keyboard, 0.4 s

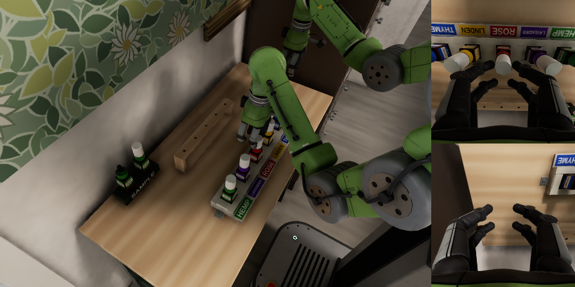R 272 625 846, 0 100 0, -52 0 -85, 34, tips 19 -25 147, 18 25 147, -18 25 146, -18 -25 146. L 119 646 542, -1 100 0, -52 0 -85, 29, tips 18 23 147, 18 -22 147, -18 -17 145, -18 17 145. Base. Camera 763, 1 78 62, 100 -2 0

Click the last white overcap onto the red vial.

L> d6 r26 w9 z5 middle 0 -4 1 ring 0 4 2
